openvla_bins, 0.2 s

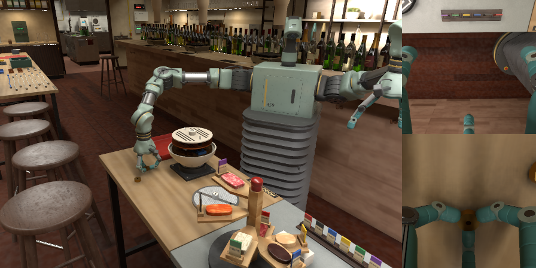R -242 158 1291, 0 93 37, -98 7 -17, 22, tips 0 -20 132, 17 9 132, -16 9 132. L 481 -11 756, 0 93 37, -89 -17 42, 142, tips 0 82 147, 71 -41 147, -71 -41 147. Base. Camera 1411, 0 -93 -37

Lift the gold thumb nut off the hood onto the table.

128 128 128 128 128 128 48 128 125 129 131 130 129 125 130 129 128 128 128 128 128 128 255 128 128 128 128 128 128 128 128 128 128 128 128
